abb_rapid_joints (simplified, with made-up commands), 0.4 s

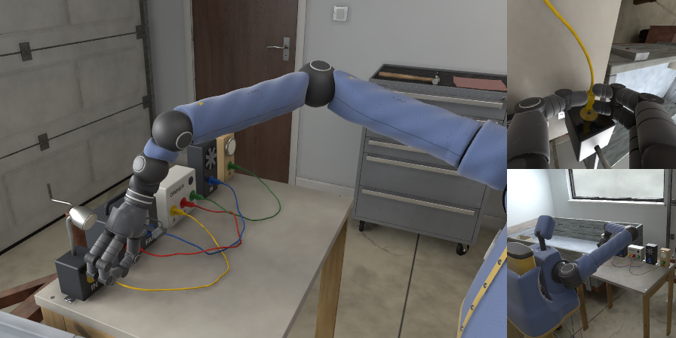R joints 104 11 -102 82 -50 15 75, 875 251 51, 13 50 -85, -11 86 49, 6, tips 0 -17 159, 15 10 159, -15 13 161. Torso joints 472. Base. Camera 254 779 667, 41 -81 -42, -89 -46 2
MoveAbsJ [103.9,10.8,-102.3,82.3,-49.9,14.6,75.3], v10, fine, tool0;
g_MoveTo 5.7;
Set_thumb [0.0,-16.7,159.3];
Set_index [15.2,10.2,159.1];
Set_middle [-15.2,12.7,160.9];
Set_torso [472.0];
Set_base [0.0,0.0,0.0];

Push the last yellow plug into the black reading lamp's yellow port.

MoveAbsJ [103.7,10.1,-102.5,80.1,-50.0,15.5,74.2], v30, fine, tool0;
g_MoveTo 0.0;
Set_thumb [0.0,-0.5,149.9];
Set_index [15.2,0.1,153.7];
Set_middle [-15.2,-2.4,153.4];
